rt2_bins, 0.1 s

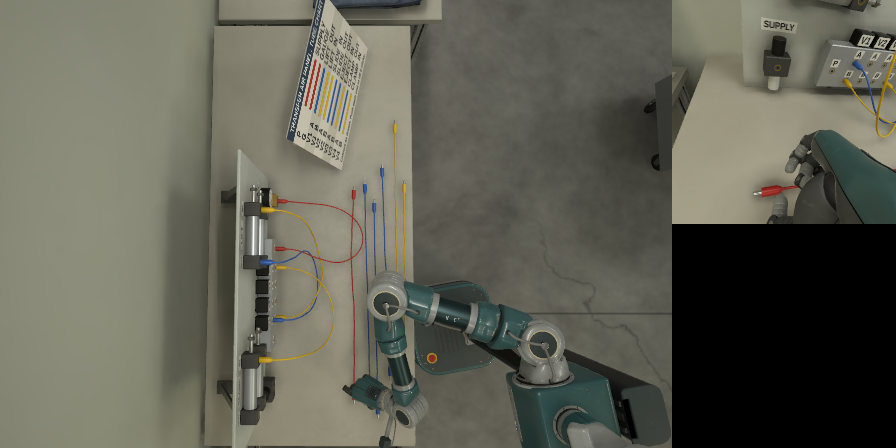R 483 -3 57, 21 35 -91, 76 -65 -8, 15, tips 17 26 106, 17 68 107, 7 44 74, -9 41 66, -22 39 59. Camera 467 -437 1320, -1 -7 -100, -98 18 0

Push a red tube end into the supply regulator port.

0 128 128 121 128 128 128 213 128 128 128 128 128 128 128 128 128 128 128 128 128 128 128
